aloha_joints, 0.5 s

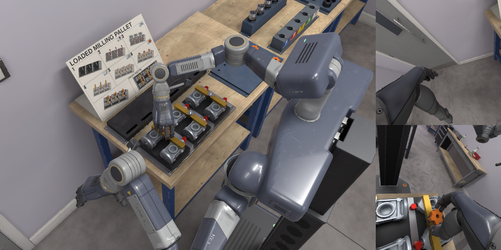R joints 8 85 -93 56 125 -82 -89, 470 38 104, 0 0 -100, -69 73 0, 43, tips 15 17 124, 24 76 125, 6 76 125, -10 40 66, -21 39 59. L joints 87 88 -59 106 73 -98 31, 403 439 271, -13 7 -99, -93 -35 10, 96, tips 15 12 123, 21 -106 124, 4 -106 125, -13 -107 122, -28 -104 102. Torso joints 608. Base. Camera -4 662 1215, 31 -50 -81, -83 -56 3
[1.514, 1.528, -1.033, 1.856, 1.266, -1.711, 0.534, 1.00, 0.015, 0.012, 0.123, 0.021, -0.106, 0.124, 0.004, -0.106, 0.125, -0.013, -0.107, 0.122, -0.028, -0.104, 0.102, 0.144, 1.484, -1.627, 0.986, 2.179, -1.438, -1.557, 0.45, 0.015, 0.017, 0.124, 0.024, 0.076, 0.125, 0.006, 0.076, 0.125, -0.010, 0.040, 0.066, -0.021, 0.039, 0.059, 0.608, 0.000, 0.000, 0.000]

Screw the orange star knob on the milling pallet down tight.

[1.515, 1.518, -1.044, 1.867, 1.256, -1.705, 0.540, 1.00, 0.015, 0.012, 0.123, 0.021, -0.106, 0.124, 0.004, -0.106, 0.125, -0.013, -0.107, 0.122, -0.028, -0.104, 0.102, -0.237, 1.497, -1.690, 0.506, 2.062, -1.945, -2.400, 0.45, 0.015, 0.017, 0.124, 0.024, 0.076, 0.125, 0.006, 0.075, 0.125, -0.010, 0.040, 0.066, -0.021, 0.039, 0.059, 0.614, 0.000, 0.000, 0.000]
